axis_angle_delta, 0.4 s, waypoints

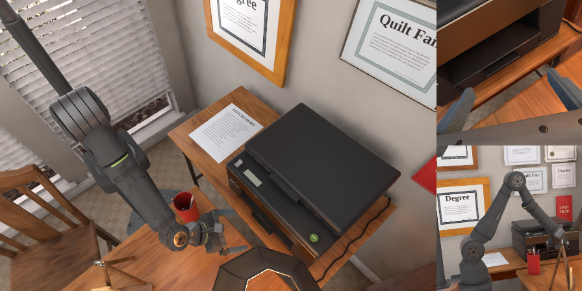R 582 186 124, 30 75 -60, 93 -37 0, 110. Camera 808 29 1025, -48 29 -83, 62 78 -9

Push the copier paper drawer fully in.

done
